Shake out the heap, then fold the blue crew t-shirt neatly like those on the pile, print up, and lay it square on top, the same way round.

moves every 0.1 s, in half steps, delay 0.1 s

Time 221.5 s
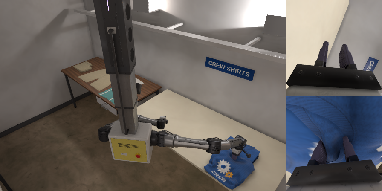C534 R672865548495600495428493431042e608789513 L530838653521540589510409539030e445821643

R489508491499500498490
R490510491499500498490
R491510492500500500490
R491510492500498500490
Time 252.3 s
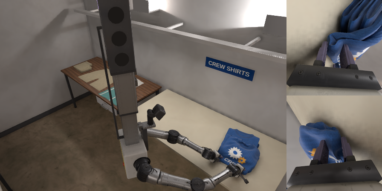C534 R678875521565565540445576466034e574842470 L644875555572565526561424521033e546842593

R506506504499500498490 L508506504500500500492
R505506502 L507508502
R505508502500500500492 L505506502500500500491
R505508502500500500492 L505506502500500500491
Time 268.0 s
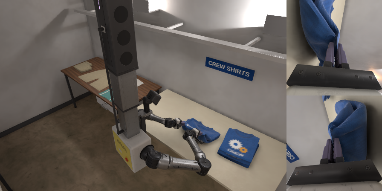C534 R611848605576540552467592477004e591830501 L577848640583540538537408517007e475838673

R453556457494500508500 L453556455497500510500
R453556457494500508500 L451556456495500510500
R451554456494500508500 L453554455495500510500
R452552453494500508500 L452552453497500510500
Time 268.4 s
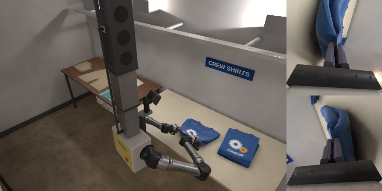C534 R601859595573546550462589474004e589835494 L567859630581547537542412519007e472845671

R450550452494500508500 L450548452496500508500
R452544453494500506500 L450544454496500508500e491528486
R453538457496500506500 L453538457496500508500e494524487
R463530466498500505500 L464528464498500505500
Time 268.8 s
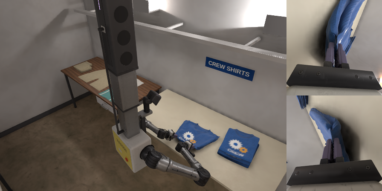C534 R590869585570552549458586470004e586840487 L556869621578552535547415521007e469852668

R474522475497500503500e495504487 L474520473498500505500
R487510486 L487512486
hold
R501500502501500502500
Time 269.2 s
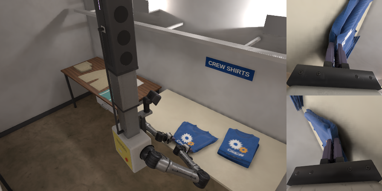C534 R586873581569554548456584469004e585841484 L552873616576554535550416523007e468856665

hold
hold
hold
R504482505497500503500 L504482507498500505500
R510460511494500508500 L510460511497500510500
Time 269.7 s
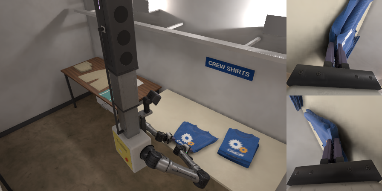C534 R586873581569554548455584469004e585841483 L552873616576555535550416523007e468856665

R517440518491500511500 L519440517496500512500
R522430520490500514500 L524430519493500515500
R525422523490498514500 L525422523491498518500
R527418524490496514500 L525418523489496518500e542442511
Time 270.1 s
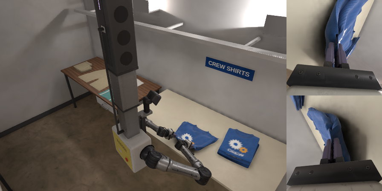C534 R588864583566560545450580465004e588835487 L554864618572561533555420525007e473849668

R531418523491496511500 L529418522489496518500
R535418522491496511500 L531418521490494520500
R535418522491494511500 L530420519492494520500
R534418520491494511500e513438521 L529420516491494518500
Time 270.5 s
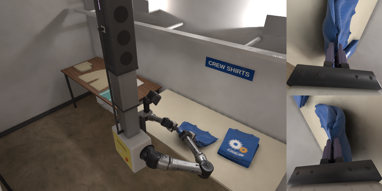C534 R595845589558570542444571458004e592824492 L561845624561574530566432533007e482837669

R534418520491494511500e510442522 L524420509489494518500e544422498
R536416519493492511500 L520418502490492520500e540398501
R534416520492486509500 L513416495489488518500e537380498
R534412520492480507500 L509412489485480518500e530372494
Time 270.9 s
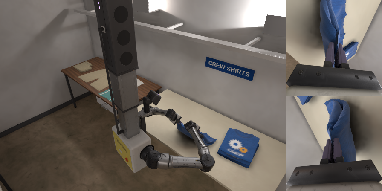C534 R602828593549577540440563451004e594812497 L566828626549583527573444541006e492821668

R536406519492476507500e503464514 L507408483483476519500e526368485
R538400519494474506500e502448529 L505402479484474520500e521364476
R536408517491474505500 L507408477486472520500e516372467
R532408519493472504500 L507410472485472518500e513376457
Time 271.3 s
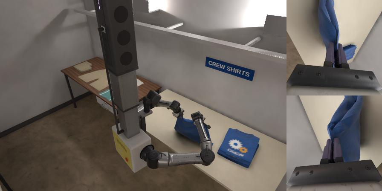C534 R610809597538582543446557438004e595802502 L567809623532592524571460558006e497794665

R529428517494472506500 L507428470483472519500e510396454
R525444517493472504500 L507444470482472517500e508416455
R520462516494470502500 L506462468486470513500e509438459
R516476516496470501500 L507478466488468508500e510454463
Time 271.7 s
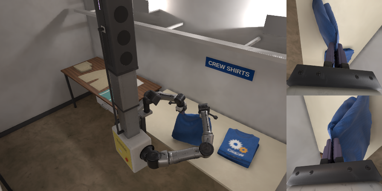C534 R616793601525586545458551425004e594792509 L569793617516597518562476575006e500772656

R514486516496468501500 L507486464487466506500e509462465
R512490515496468501500 L506488462489466504500e507466466
R512490515497468499500 L507488459489466504500e510476467
R511490513497468499500 L507492458489466504500
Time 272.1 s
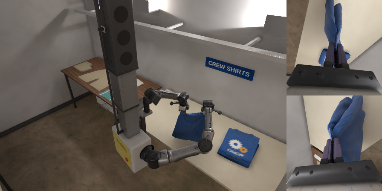C534 R619789604513588546476548416004e593789515 L570789609507599512543486589006e502763648

R508492512497468499500 L506492456489466504500
R508494510498468501500 L508496455489466504500
R504496507498468501500 L508496457488466502500
R504498505498468501500 L511498458486466503500
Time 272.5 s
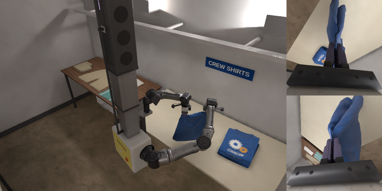C534 R621787607503588547496547412004e591787521 L572788600502600505519495598006e505761642

R502500506497466499500 L515498459487466500500
R500500506497468499500 L517500458489468499500
R499500504497480499500 L512500473493480498500
L505500490496492499500
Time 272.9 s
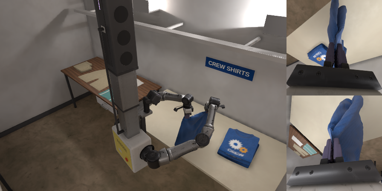C534 R621787608492589544517545413004e590786526 L575787591501600497495503600006e509762637

L500500500
hold
hold
hold
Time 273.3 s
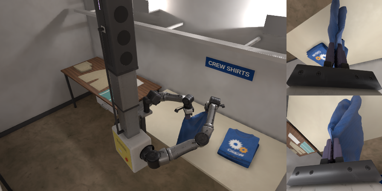C534 R621787608491589544520545413004e589786527 L575787590501600495491505600006e509762636

R499500503500486500500 L510500480496486499500e504494486
R496500508500472500500 L520502461490472497500
R493502511500466500500 L525502451489464498500
R493502511500466500500 L525502455489464498500
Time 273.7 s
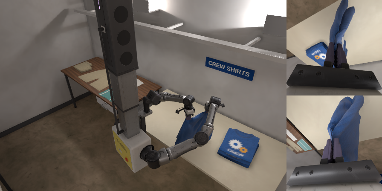C534 R621787609488589543526545414004e589785529 L577787587502600493485507599006e510761633

R489504512500466500500 L522504461488466496500
R489506512497468499500 L517506471488466496500
R487514513497472499500 L511512482488470496500
R486524513499476498500 L503522490489474498500
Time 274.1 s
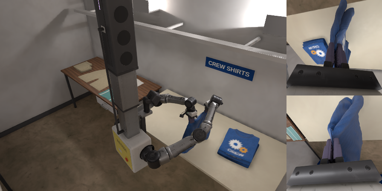C534 R619788611477589538546545423003e586783536 L582788579507599486461516591006e513762629

R484556516500482500500 L497554503490482497500e493520536
R480584522500490500500 L489584510492490496500e492532549
R473592526501496502500 L480592522497496499500
R467582533e508554493 L472582529
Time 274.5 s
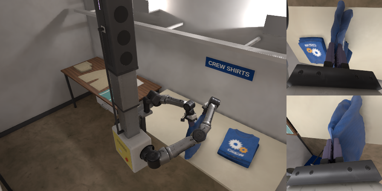C534 R616796614472590534558543431003e586790537 L582797577512597481447523582006e512767636

R465576540503500501500 L464574538
R462570543503500503500 L461572545503500501500
R455570547 L454570550
R454568550503500501500 L452568550503500503500e465524557
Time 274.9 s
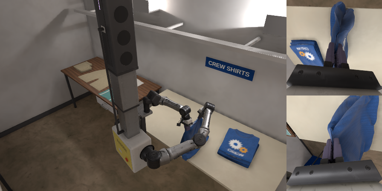C534 R609814621471589534558545432003e587801538 L576814584513597481447523581006e508774648

R454566550505500502500 L452566550503500503500e465522552
R454564550 L454566550504500505500e466524548
R454564550505500502500 L454564550504500505500
R452564550505500502500 L452564552506500504500
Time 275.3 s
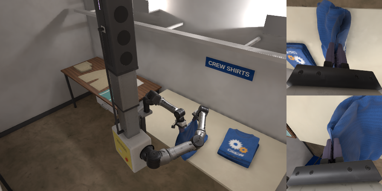C534 R598830633469588536557548433003e584810542 L565830596511598484446520582006e500779659

R452562550506500504500 L451562553506500504500
R452560552504500505500 L451560553506498504500
R451558553503500503500 L451560553506498504500
R449556554505500502500e470524536 L451558553506500504500e457520534
